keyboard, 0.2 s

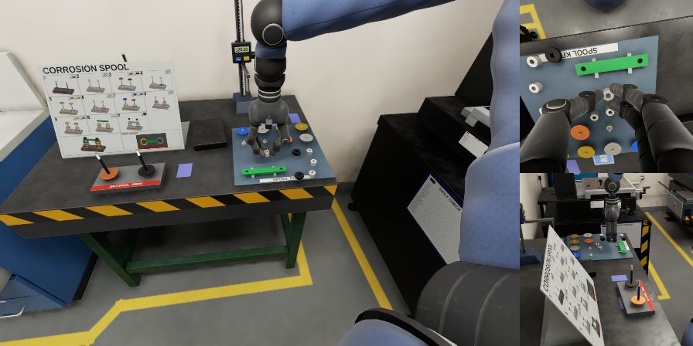R 23 463 592, -1 100 1, -100 -1 9, 6, tips 0 -16 176, 15 14 178, -15 12 178. Base. Camera 531, 0 69 72, 100 0 0

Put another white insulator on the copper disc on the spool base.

> a44 r16 s6 q1 x6
